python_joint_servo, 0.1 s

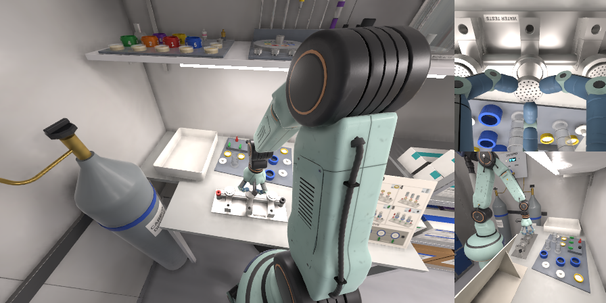R joints 19 14 134 3 27 -46, 323 -113 119, 1 0 -100, 92 40 1, 29, tips 0 -24 132, 18 10 133, -20 12 133. Torso joints 318. Base. Camera 40 170 724, 63 -35 -69, -48 -87 0
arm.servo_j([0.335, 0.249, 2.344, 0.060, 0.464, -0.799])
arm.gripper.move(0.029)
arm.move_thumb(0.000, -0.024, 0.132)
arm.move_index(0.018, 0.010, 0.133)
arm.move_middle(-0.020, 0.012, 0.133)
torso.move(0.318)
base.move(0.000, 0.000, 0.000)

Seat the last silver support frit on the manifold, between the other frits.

arm.servo_j([0.326, 0.254, 2.353, 0.055, 0.457, -0.789])
arm.gripper.move(0.014)
arm.move_thumb(0.000, -0.020, 0.130)
arm.move_index(0.013, 0.007, 0.130)
arm.move_middle(-0.015, 0.008, 0.130)
